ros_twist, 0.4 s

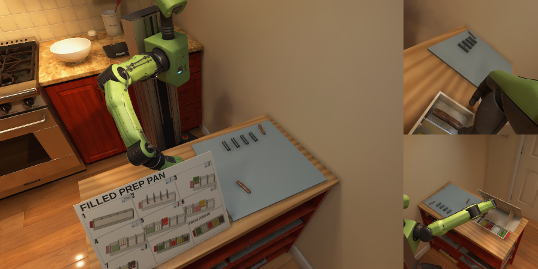R 497 -469 72, 3 -3 -100, 45 89 -1, 29, tips 15 14 123, 15 73 125, 7 44 70, -10 41 63. Base. Camera 925 -828 830, -45 56 -69, 79 62 -1

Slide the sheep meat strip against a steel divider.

twist: {linear: {x: 0.034, y: 0.051, z: 0.046}, angular: {x: 0.15, y: 0.16, z: -0.55}}
gripper: {position: 0.025}
thumb: {thumb_x: 0.000, thumb_y: 0.010, thumb_z: 0.001}
index: {index_x: 0.000, index_y: 0.000, index_z: 0.000}
middle: {middle_x: 0.000, middle_y: -0.004, middle_z: 0.009}
ring: {ring_x: 0.000, ring_y: -0.002, ring_z: 0.003}
cmd_vel: {linear: {x: 0.000, y: 0.000}, angular: {z: 0.000}}
